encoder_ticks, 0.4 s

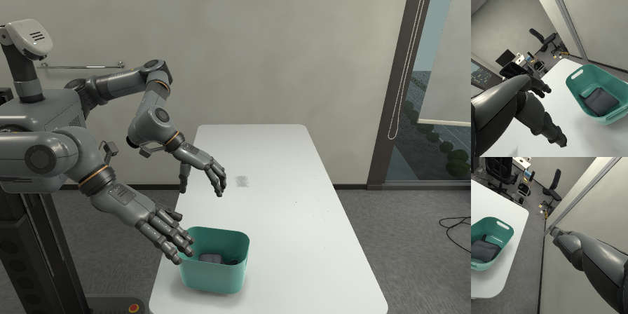R joints 56 128 -55 111 -78 54 -152, 473 -442 269, 0 -1 -100, 94 -34 1, 27, tips 58 103 74, 33 140 100, 6 153 101, -22 144 97. L joints 104 27 -87 100 61 -74 93, 552 -168 207, 8 -1 -100, -98 16 -8, 91, tips 16 7 124, 28 -100 125, 6 -101 125, -17 -100 121. Torso joints 717. Camera 658 -917 711, -1 88 -47, 100 1 -1
2689,3505,1423,3307,1157,2663,321,27,58,103,74,33,140,100,6,153,101,-22,144,97,3226,2350,1063,3185,2742,1202,3110,91,16,7,124,28,-100,125,6,-101,125,-17,-100,121,717

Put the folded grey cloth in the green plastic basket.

done
